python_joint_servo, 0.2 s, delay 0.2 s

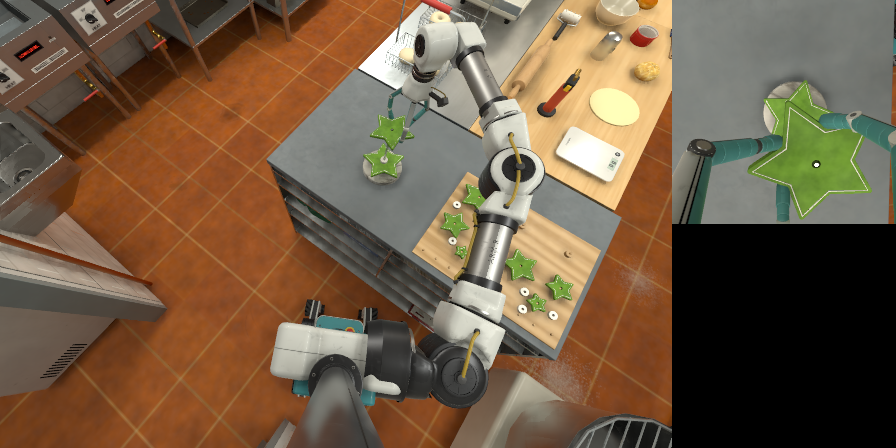R joints 103 19 -101 42 -75 94 90, 705 -122 231, -2 4 -100, -39 92 4, 58, tips 0 -7 199, 44 23 199, -43 24 199. Torso joints 408. Base. Camera 45 2 1027, 36 5 -93, 14 -99 0
arm.servo_j([1.798, 0.331, -1.759, 0.736, -1.313, 1.641, 1.565])
arm.gripper.move(0.058)
arm.move_thumb(0.000, -0.007, 0.199)
arm.move_index(0.044, 0.023, 0.199)
arm.move_middle(-0.043, 0.024, 0.199)
torso.move(0.408)
base.move(0.000, 0.000, 0.000)

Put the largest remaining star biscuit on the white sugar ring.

arm.servo_j([1.685, 0.355, -1.767, 0.771, -1.334, 1.530, 1.571])
arm.gripper.move(0.043)
arm.move_thumb(0.000, -0.001, 0.197)
arm.move_index(0.028, 0.015, 0.197)
arm.move_middle(-0.028, 0.017, 0.197)
